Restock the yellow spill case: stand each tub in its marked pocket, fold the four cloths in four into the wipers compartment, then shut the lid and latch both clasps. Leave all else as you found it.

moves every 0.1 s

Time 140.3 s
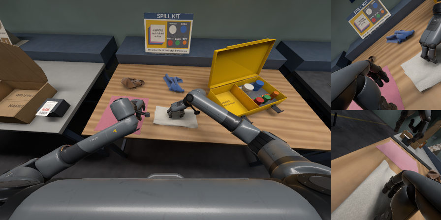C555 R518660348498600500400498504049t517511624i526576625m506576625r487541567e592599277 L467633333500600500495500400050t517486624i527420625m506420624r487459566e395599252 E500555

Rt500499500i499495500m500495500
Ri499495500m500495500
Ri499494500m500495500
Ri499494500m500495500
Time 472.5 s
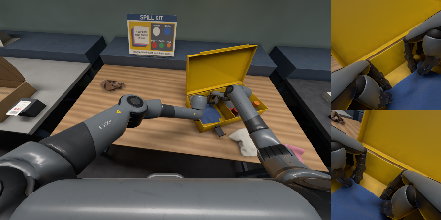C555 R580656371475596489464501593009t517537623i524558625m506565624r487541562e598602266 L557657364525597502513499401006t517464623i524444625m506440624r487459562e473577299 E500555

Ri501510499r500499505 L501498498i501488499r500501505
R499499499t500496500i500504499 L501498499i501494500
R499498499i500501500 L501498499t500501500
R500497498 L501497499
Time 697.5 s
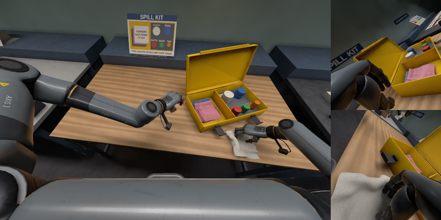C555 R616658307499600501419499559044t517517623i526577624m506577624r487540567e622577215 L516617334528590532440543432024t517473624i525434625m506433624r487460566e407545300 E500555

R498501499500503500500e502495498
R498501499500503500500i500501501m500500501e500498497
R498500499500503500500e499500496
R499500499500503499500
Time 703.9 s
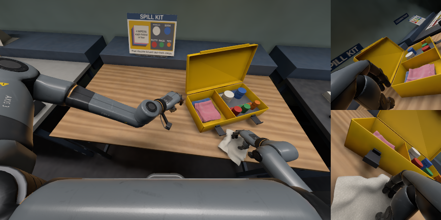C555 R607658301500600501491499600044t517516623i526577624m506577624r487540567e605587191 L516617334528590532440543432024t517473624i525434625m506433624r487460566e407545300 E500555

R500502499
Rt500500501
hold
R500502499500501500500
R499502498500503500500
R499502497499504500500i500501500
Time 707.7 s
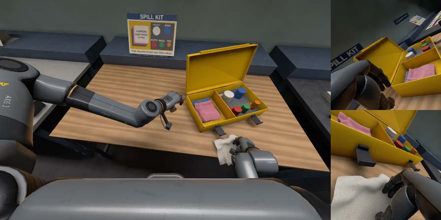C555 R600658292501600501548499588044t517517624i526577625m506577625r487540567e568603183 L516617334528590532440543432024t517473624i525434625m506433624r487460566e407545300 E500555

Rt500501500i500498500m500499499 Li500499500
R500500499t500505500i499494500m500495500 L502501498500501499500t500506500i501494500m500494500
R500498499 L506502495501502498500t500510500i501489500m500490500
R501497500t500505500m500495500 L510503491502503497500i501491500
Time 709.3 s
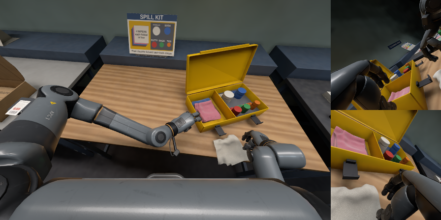C555 R606641294501600501542499591031t517523624i526571625m506571625r487540567e578600183 L537626312552577536437564456044t517483624i526423625m506423624r487460566e417569301 E500555

R520488504500491500500 L513512482502503497500
R523488504500490500500 L514513480502502497500
R525487505500488500500 L515516476502502496500
R526486506499487500500 L517518473502503496500e520524495
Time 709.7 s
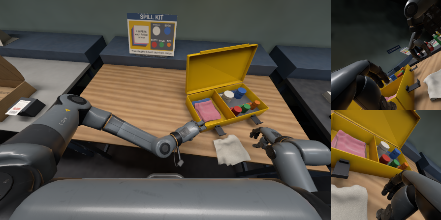C555 R616636296501600501528499596031t517523624i526571625m506571625r487540567e590595185 L544632303557573537438568460044t517483624i526423625m506423624r487460566e423579300 E500555

R527485506499487501500 L518520471502503496500e522524494
R527486506500488501500 L519520471502502496500e523526491
R526486505500488500500 L519520470502503496500e523526489
R526485505500487500500 L518520470503503496500e523524488
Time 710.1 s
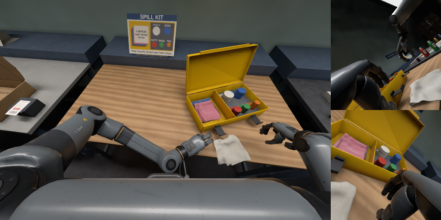C555 R627630298500600500509500600031t517523624i526571625m506571625r487540567e602587188 L552641290563568537441573465044t517483624i526423625m506423624r487460566e433590296 E500555

R526485505500487500500 L518519470503503496500e523523486
R526486506500488500500 L519520471502503496500e524522485
R527486506500488500500 L518521473502503496500e522523482
R526486505500487500500 L516522477502502496500e516524477
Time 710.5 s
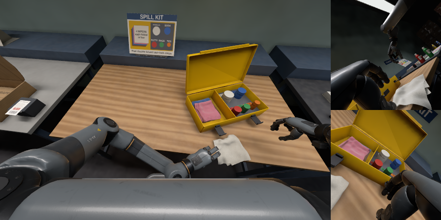C555 R639623301500600500490500599031t517523624i526571625m506571625r487540567e611582195 L560649278569562537445578471044t517483624i526423625m506423624r487460566e443600289 E500555

R525486505500488500500 L513522483502501497500e513521477
R522487505500490500500 L509520488501501497500
R518489504500491500500 L507518492501500498500
R514492503500493500500 L506514495501500499500
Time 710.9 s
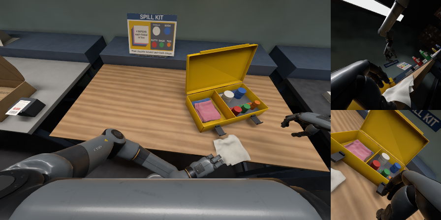C555 R648618303500600500475500597031t517523624i526571625m506571625r487540567e617579202 L565657272572559537448581473044t517483624i526423625m506423624r487460566e449607281 E500555

R510495502500495500500 L505511496500500499500
R506497501 L503507497500500499500e502505492
hold
L499501500
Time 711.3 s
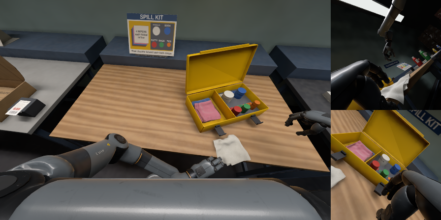C555 R652616303500600500469500595031t517523624i526571625m506571625r487540567e618578205 L567661270573557538449582474044t517483624i526423625m506423624r487460566e450609278 E500555

hold
hold
hold
L503502502t500503500i500498500m500498500
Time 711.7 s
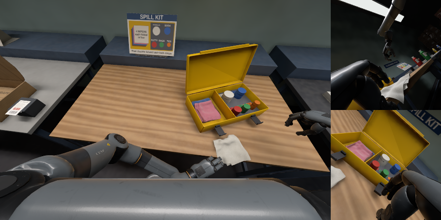C555 R652616303500600500469500595031t517523624i526571625m506571625r487540567e618578205 L567662271573557538449582474044t517483624i526423625m506423624r487460566e450609278 E500555

L507505503t500508500i501492500m500492500
L510506503t500513500i501487500m500487500
L511506503t500512500i501489500m500489500
L511507503
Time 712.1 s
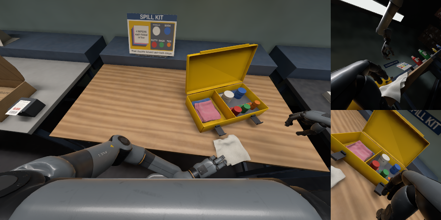C555 R652616303500600500469500595031t517523624i526571625m506571625r487540567e618578205 L571664272573557538449582474068t517495624i527411625m506411625r487460566e454610276 E500555

L511507503
L511506504m500499500
L511505504e509502494
L511503505e507503493
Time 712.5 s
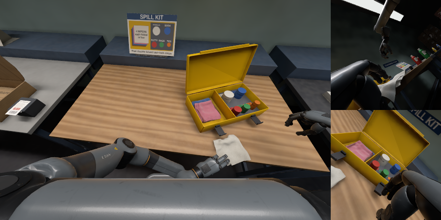C555 R652616303500600500469500595031t517523624i526571625m506571625r487540567e618578205 L576667274573557538449582474073t517499624i528409625m506409624r487460566e459610274 E500555

L511502506e507503493
L512501506e508501494
L512501506e509501494
L512501506e509501494
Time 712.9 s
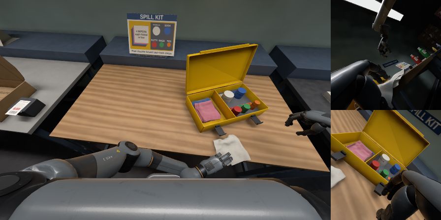C555 R652616303500600500469500595031t517523624i526571625m506571625r487540567e618578205 L581667276573557538449582474073t517499624i528409625m506409624r487460566e463611271 E500555

L511500505e508500495
L507496504e502500497
L504491502e497501499
L502489501e493502501
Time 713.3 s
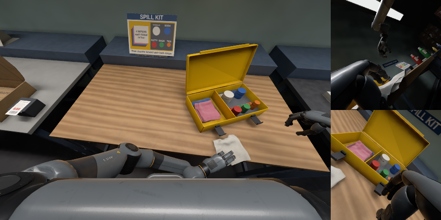C555 R651616303500600500469500595031t517523624i526571625m506571625r487540567e618578205 L584666278572557538449582474073t517499624i528409625m506409624r487460566e464611270 E500555

L501488501e492502501
L500489501e492502500
R500499500 L500488500e492502499
L500488500e492502498
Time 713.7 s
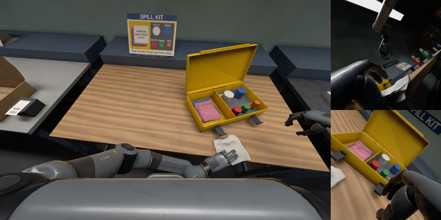C555 R652616303500600500469500595031t517523624i526571625m506571625r487540567e618578205 L585660278572557538449582474073t517499624i528409625m506409624r487460566e461612270 E500555

L500489500e493503498
L501490500e494503498
L500491501e494503497
L500494500
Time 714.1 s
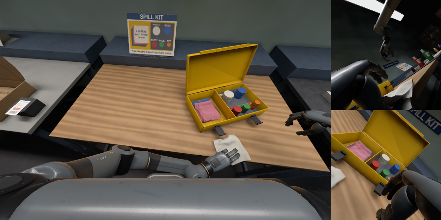C555 R652616303500600500469500595031t517523624i526571625m506571625r487540567e618578205 L585656278573557538449582474073t517499624i528409625m506409624r487460566e458614268 E500555

hold
hold
L500500500
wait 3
L499501500t500497500i500504500m500505500
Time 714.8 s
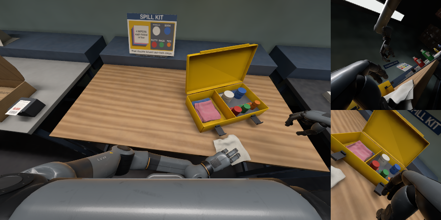C555 R652616303500600500469500595031t517523624i526571625m506571625r487540567e618578205 L585656278573557538449582474073t517499624i528409625m506409624r487460566e458614268 E500555

Lt500491500i499510500m500510500
L498502499t500489500i499512500m500512500
Lt500490500i499511500m500512500
L498501499t500490500i499512500m500512500
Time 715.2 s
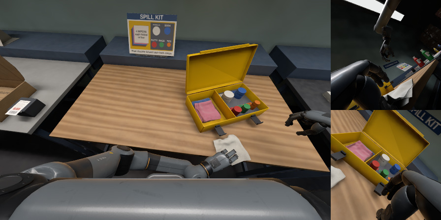C555 R652616303500600500469500595031t517523624i526571625m506571625r487540567e618578205 L584657278573557538449582474050t517488624i526422625m506422625r487460566e458614268 E500555

L498501499t500491500i499512500m500512500
L498502499t500491500i499506500m500505500
L498502499
L498502500t500496499i500504499m500503499
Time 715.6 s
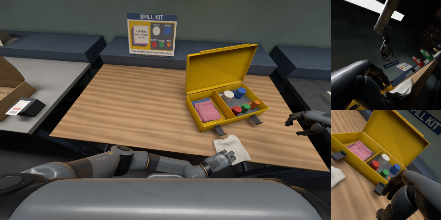C555 R652616303500600500469500595031t517523624i526571625m506571625r487540567e618578205 L584657277573557538449582474031t517478624i525432625m506431625r487460566e457614268 E500555

L498502500t500491497i499508498m500508498r500500498
L498502499t501486496i499511497m500510497r500500497
L498501499t500501501i500498501m500499501r500500501
L498501499t500504501i500496501m500498501
